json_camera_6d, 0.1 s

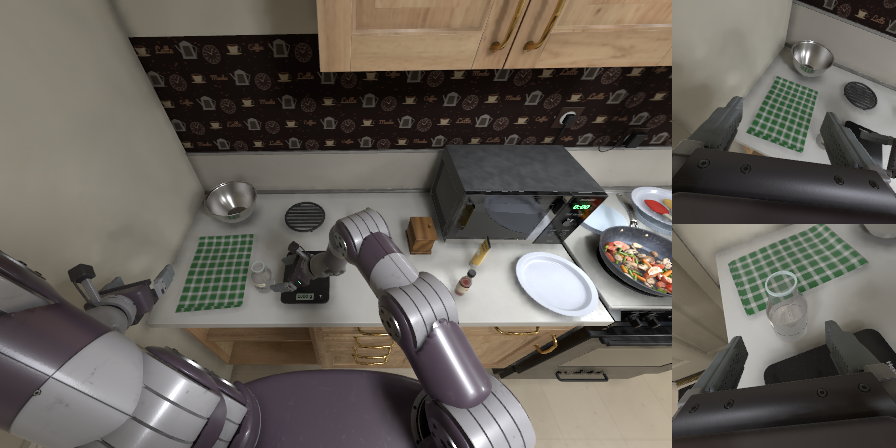R -180 166 889, -79 26 56, 22 -73 64, 94. L -430 121 605, -25 -28 93, 95 -23 19, 94. Base. Head 0 49. Camera 939, -2 -66 -75
{"right": {"position": [-0.180, 0.166, 0.889], "rotation": [-0.576, -0.631, -0.520, 0.221, -0.733, 0.643], "gripper": 0.094}, "left": {"position": [-0.430, 0.121, 0.605], "rotation": [-0.164, -0.930, -0.329, 0.954, -0.234, 0.185], "gripper": 0.094}, "base": [0.000, 0.000, 0.000], "head": [-0.001, 0.848]}

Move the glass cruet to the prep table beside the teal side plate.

{"right": {"position": [-0.199, 0.173, 0.910], "rotation": [-0.581, -0.629, -0.517, 0.222, -0.733, 0.643], "gripper": 0.094}, "left": {"position": [-0.430, 0.121, 0.606], "rotation": [-0.165, -0.930, -0.329, 0.954, -0.235, 0.185], "gripper": 0.094}, "base": [0.000, 0.000, 0.000], "head": [-0.002, 0.848]}
